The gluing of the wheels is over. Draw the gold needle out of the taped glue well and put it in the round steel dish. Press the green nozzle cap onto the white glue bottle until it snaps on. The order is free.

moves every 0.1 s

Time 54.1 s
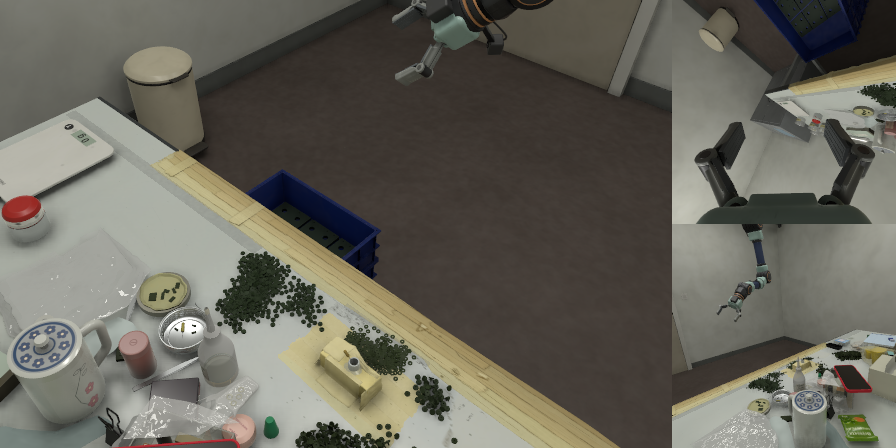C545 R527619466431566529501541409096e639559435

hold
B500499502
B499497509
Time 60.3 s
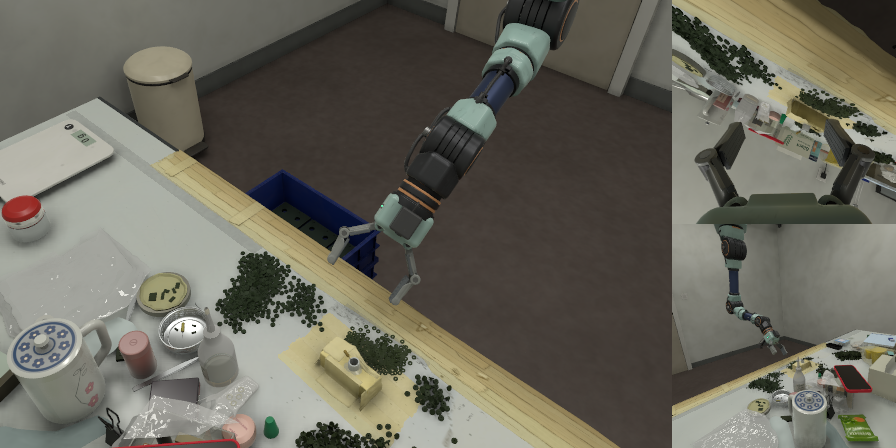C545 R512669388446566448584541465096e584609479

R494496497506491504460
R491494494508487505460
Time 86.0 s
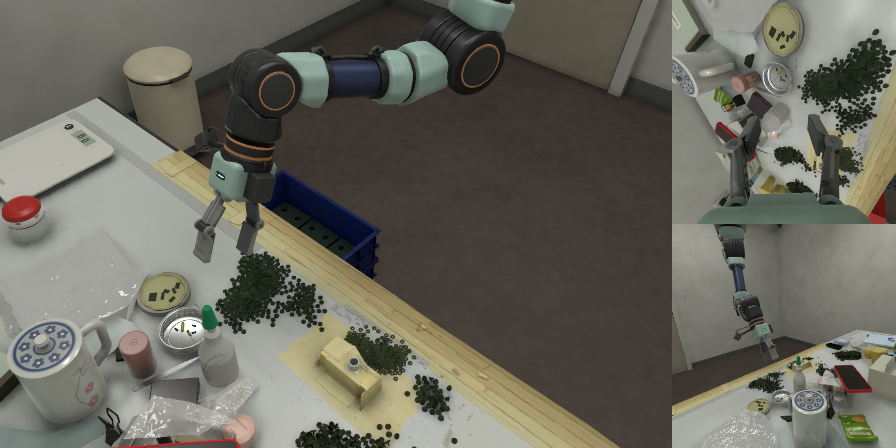C545 R464652389473589463566545560061e547608446

hold
hold
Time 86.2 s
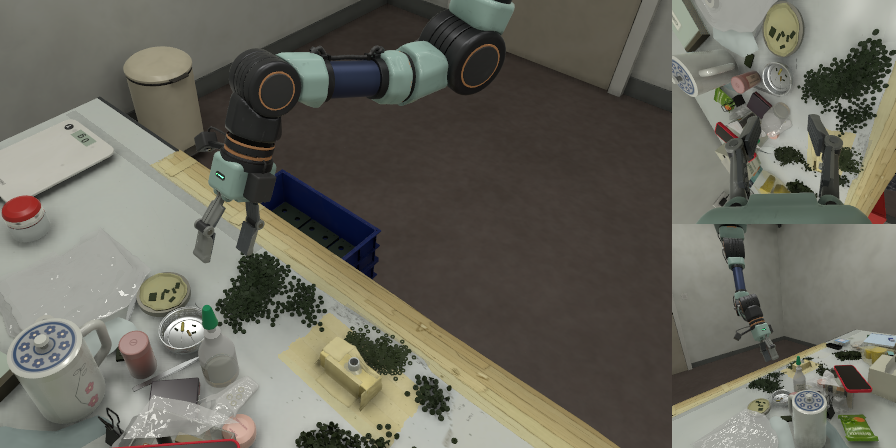C545 R464652389473589463566545560061e547608446

hold
hold
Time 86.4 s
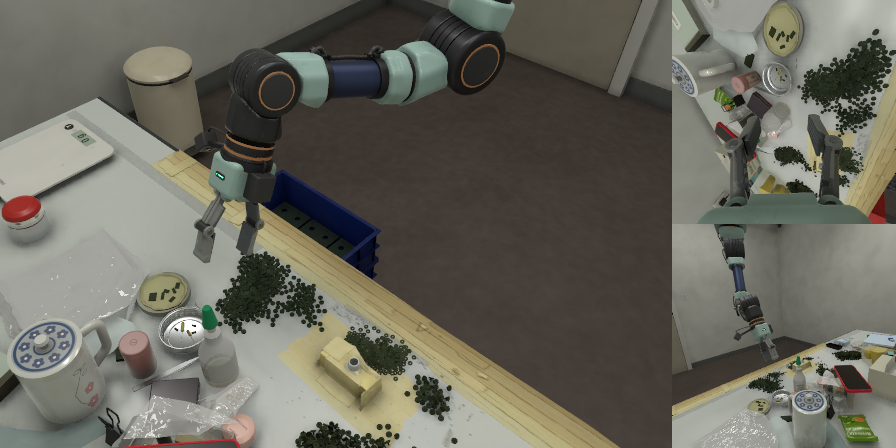C545 R464652389473589463566545560061e547608446

done
